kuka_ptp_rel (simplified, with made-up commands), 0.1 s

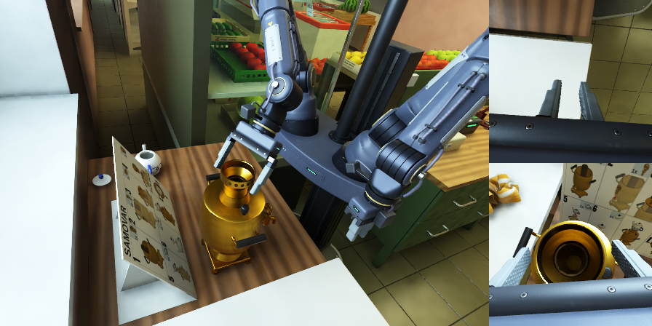R joints -27 43 18 101 -77 42 -98, 509 71 319, 57 12 -81, 20 -98 0, 110. L joints 9 10 -11 129 -29 38 81, 307 316 244, -1 0 -100, -98 21 1, 24. Torso joints 573. Base. Camera 834 453 752, -53 -59 -61, -80 58 14

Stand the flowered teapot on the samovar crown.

R: PTP_REL {A1 -0.23, A2 -1.49, A3 0.70, A4 0.73, A5 1.24, A6 0.86, A7 -0.66}
L: PTP_REL {A1 0.00, A2 -0.03, A3 -0.01, A4 0.05, A5 -0.03, A6 -0.03, A7 0.02}
